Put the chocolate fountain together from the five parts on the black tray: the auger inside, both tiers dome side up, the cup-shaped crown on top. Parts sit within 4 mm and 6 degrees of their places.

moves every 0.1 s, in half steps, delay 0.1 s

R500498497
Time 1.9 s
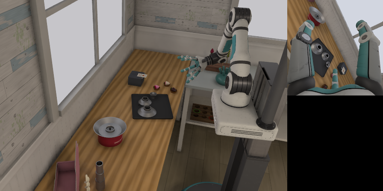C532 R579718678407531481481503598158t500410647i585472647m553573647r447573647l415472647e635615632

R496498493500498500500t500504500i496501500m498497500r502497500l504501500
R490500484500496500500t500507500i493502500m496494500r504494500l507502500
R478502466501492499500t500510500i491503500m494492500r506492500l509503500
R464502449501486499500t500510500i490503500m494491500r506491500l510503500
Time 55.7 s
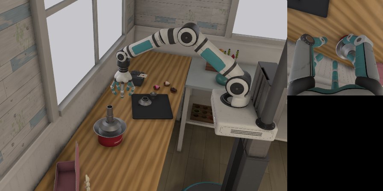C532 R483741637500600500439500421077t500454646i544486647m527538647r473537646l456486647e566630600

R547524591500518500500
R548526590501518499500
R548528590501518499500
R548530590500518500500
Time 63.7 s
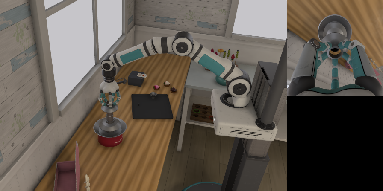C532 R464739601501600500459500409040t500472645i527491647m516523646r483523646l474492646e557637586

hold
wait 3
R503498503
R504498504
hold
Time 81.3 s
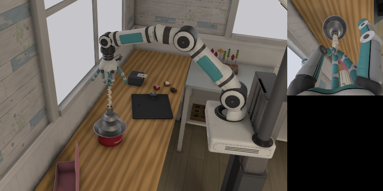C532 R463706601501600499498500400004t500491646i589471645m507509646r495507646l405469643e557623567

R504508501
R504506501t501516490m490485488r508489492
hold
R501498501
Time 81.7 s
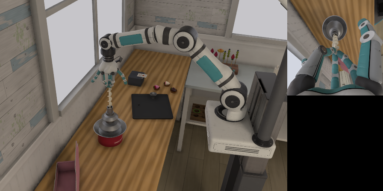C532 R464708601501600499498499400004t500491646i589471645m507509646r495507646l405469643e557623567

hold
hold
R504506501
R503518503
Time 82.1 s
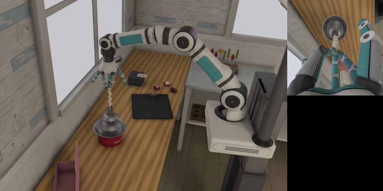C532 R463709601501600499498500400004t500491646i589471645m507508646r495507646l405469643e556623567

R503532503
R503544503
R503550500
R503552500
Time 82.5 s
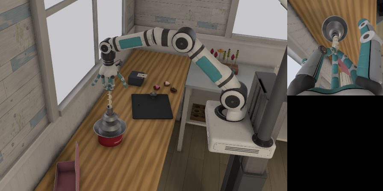C532 R464715601501600499498499400004t500491646i589471645m507508646r495507646l405469643e555625568

R503554500
R503556500
R503554500
R503552500
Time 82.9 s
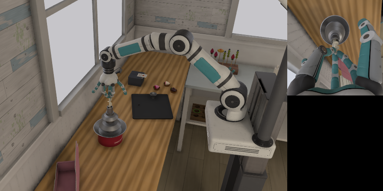C532 R464728601501600499498499400004t500491646i589471645m507508646r495507646l405469643e552628569

R501540501
R503528500
R503512500
hold
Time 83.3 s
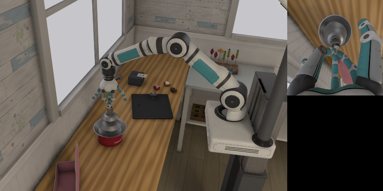C532 R463737601501600499498499400004t500491646i589471645m507508646r495507646l405469643e550632569

hold
hold
R501502499
R501506499t501517490
R503510500t501517490
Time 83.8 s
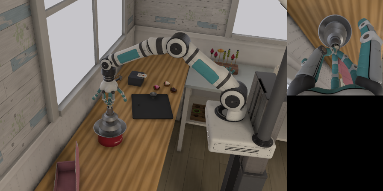C532 R464738601501600499498500400004t500491646i589471645m507508646r495507646l405469643e550632569

R501510501t501517489
R501508501
R503506500
R503508500
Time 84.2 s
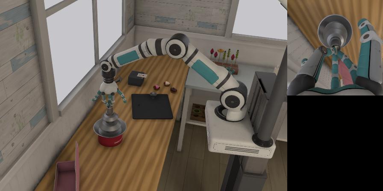C532 R463741601501600499498500400004t500491646i589471645m507509646r495508646l405469643e549633570

R503508500
hold
R503500500
hold
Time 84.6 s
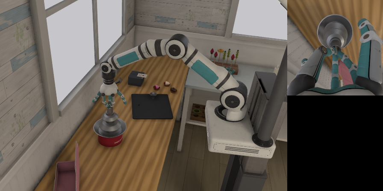C532 R463743601501600499498500400004t500491646i589471645m507509646r495508646l405469643e549634570

hold
Rt501512492m492488491r506491494l497499498
R503498500501498501500t500504497m497496497r502497498l499500499
Rt500499500m500501500r500501500l499500500
Rr500501500
Rm501501500r500501500l498499499
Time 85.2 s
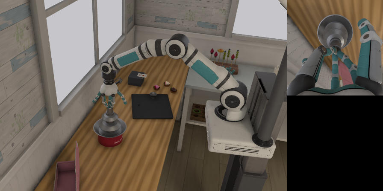C532 R464743601501600500499500400006t500490646i589471645m507510647r494508647l406470644e549634570

R501496501t500500499r499500499
R501488501t500497499i504499498m502502499r498503499l497499498
R503476500499502501500t500492500i510496495m504505499r495506499l493498495
R503460500t500489500i513495492m506509499r494509500l490497493
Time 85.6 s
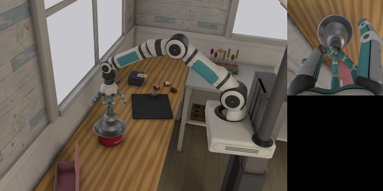C532 R464742601501600500499500400009t500489646i590471645m509511647r493510646l404469643e549633570

R503450500t500488501i513495492m507510501r493510501l486495489
R503456500t500489501i512496491m507510501r493510501l489496491
R503470500t500489501i509497493m507509501r493510501l494498495
R503486500t500492500i508498494m504506500r494507500l496499497
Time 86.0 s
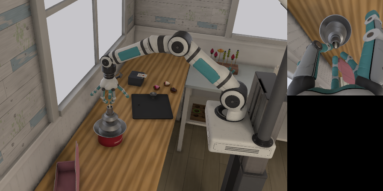C532 R464732601500600500498500400037t500474647i606465635m516522647r485521647l393465634e552629569

Rt500495500l496499497
Ri503499497l496499496
Rl497499497
Rl497499497
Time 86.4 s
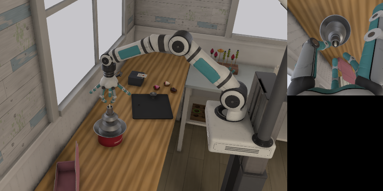C532 R464731601500600500498500400049t500468647i613464630m519526647r481526647l390464632e552629569

Ri502499498l497499497 B500499500
Ri502499498l496499496 B499492500
B497479500
Ri504499496 B495465500
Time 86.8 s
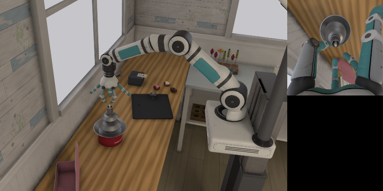C532 R464731603500600500498500400050t500467647i609464632m519527647r480526647l390465632e553629573

Ri504499496l498499497 B494454500
B493448500
B493447500
Rl498499498 B494452500
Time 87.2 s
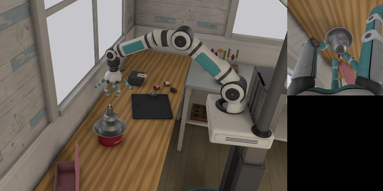C532 R470731624500600499498499400050t500467647i610464632m519527647r480526647l391465633e559629594

Rl498499498 B495461500
B496474500
B498488500
R500496492501500499500l496499496
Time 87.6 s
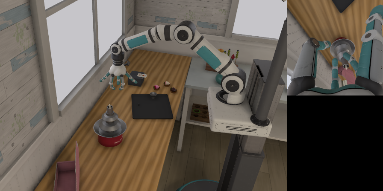C532 R473732639500600499498499400050t500467647i610464632m519527647r480526647l392465633e561629605

hold
Rl497499498
hold
Rl496499496
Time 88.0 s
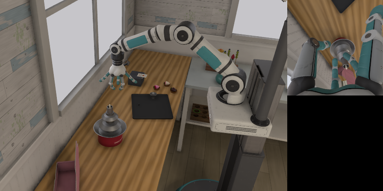C532 R473731638501600500498500400050t500467647i610464632m519527647r480526647l392465633e561630605

hold
hold
hold
R508500509500502500500t500497500m502502500r499502500
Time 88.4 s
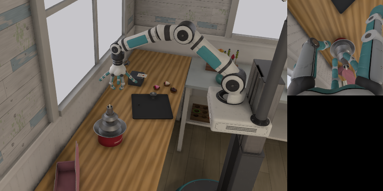C532 R473731638501600500498500400050t500467647i610464632m519527647r480526647l388464630e561629606

R517504520500504500500t500494500m504505500r497505500
R531510540500508500500t500491500m505507500r495508500
R542516557500512500500t500489500m506509500r493509500
R551522570500514500500t500489500m507510500r493510500
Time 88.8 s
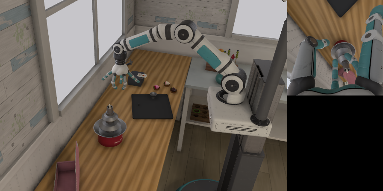C532 R477733644501600500494500400062t500460647i610464632m523531647r477532647l388464629e563629608

R557526579500516500500t500488500m507510500r493510500
R560530584501518501500t500489500m507510500r493510500
R560530584501518501500t500490500m507509500r493509500
R560532582500518500500
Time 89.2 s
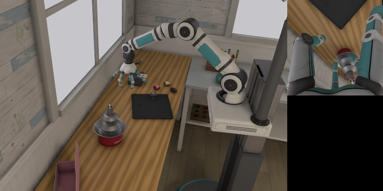C532 R490740662501600500481500402090t500447647i610464632m531543647r469543647l388464629e567628615

R560532582500518500500
R561534580500518500500
R560536579501516501500
R558538580503516500500
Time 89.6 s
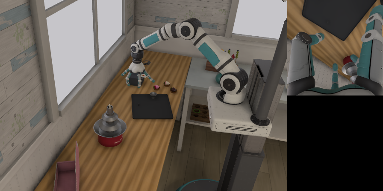C532 R503747680500600499468499405101t500442647i610464632m535547647r465547647l388464629e571631625

R558540580501518499500
R557542579500518500500
R557544576501516501500
R555546574503516500500
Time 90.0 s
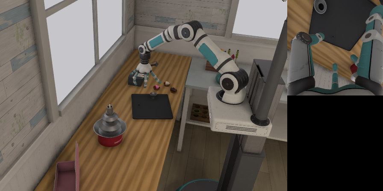C532 R515757697500600499456499410101t500442647i610464632m535547647r465547647l388464629e574637635

R554550573501516499500
R551554570500514500500
R550560569501512501500
R546568561503512500500
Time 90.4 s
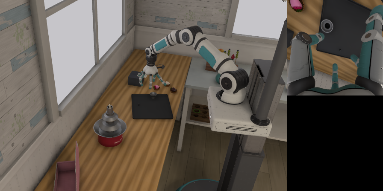C532 R526769714500600499446499416101t500442647i610464632m535547647r465547647l388464629e578648645

R540574553503512500500
R528574537
R518568521501504501500
R510550507
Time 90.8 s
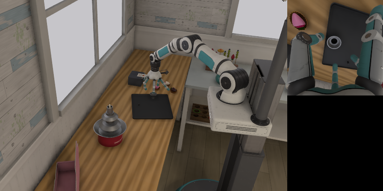C532 R534785724500600500441500420101t500442647i610464632m535547647r465547647l388464629e580664653

R504530501
R501512499
hold
hold
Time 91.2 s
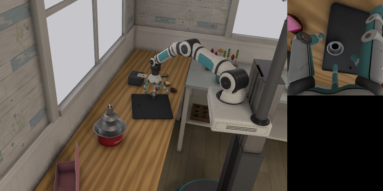C532 R535792725500600500440500420101t500442647i610464632m535547647r465547647l388464629e580671655

hold
hold
hold
R500496497
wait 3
R503500497t500503500i503499497m498497500r502497500
R501502499t500505500m497496500r503496500
R501506499
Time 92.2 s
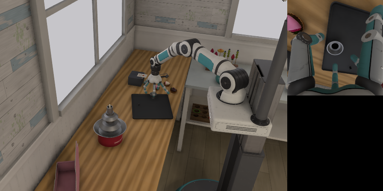C532 R534792725500600500440500420099t500443647i610464632m534546647r466546647l388464629e580670654

R501508499t500505500m497496500r503496500
R501508499t500505500m497496500r503496500
R501508499t500505500m497496500r503496500
R501508499501502499500t500505500m497496500r503496500
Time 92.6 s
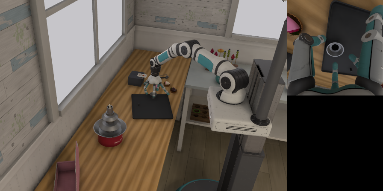C532 R534794725500600500440500420087t500449647i610464632m531542647r469542647l388464629e580672655

R501508499t500506500m497496500r503496500
R501508499500500500500t500506500m497496500r503496500
R503508497t500506500m497496500r503496500
R503508497t500506500m497496500r503496500
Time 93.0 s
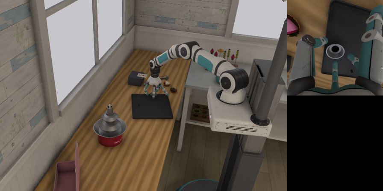C532 R534797725500600500439500421075t500456647i610464632m527538647r473538647l388464629e580675655

R501508499t500506500m497496500r503496500
R501508499t500506500m497496500r503496500
R501508499t500506500m497496500r503496500
R501504499t500506500m497496500r503496500
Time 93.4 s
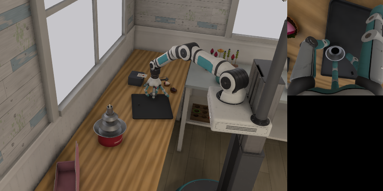C532 R534799725500600500439500421063t500463647i610464632m524533647r476533647l388464629e580677655

Rt500506500m497496500r503496500
Rt500506500m497496500r503496500
Rt500506500m497496500r503496500
Rt500506500m497496500r503496500
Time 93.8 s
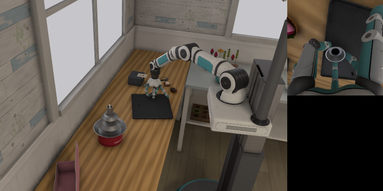C532 R534799725500600500439500421051t500470647i610464632m521529647r479529647l388464629e580678655

Rt500506500m497496500r503496500
Rt500504498m498497499r502497499
Rt500511494i500500499m494492496r506492496l504501503
Rt500517490i497501502m490487493r510487493l506502505
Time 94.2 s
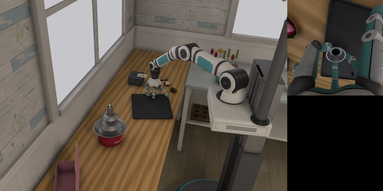C532 R534799725500600500439500421047t500473647i610464632m520527647r480527647l388464629e580678655

Rt500518490i495502504m489486492r511486492l506502505
Rt500515492i495502504l506502505
Ri497501502l506502505
Ri499500501m490488494l506502504
